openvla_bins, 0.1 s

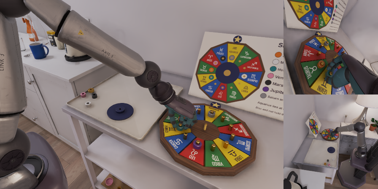R 137 107 591, 3 83 55, 100 -1 -4, 19, tips 15 29 125, 24 61 126, 6 64 125, -10 42 59, -21 40 53. Base. Camera 462, -3 -84 -55

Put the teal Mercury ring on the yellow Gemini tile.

128 128 128 128 128 128 9 128 128 128 128 128 128 128 128 128 128 128 128 128 128 128 128 128 128
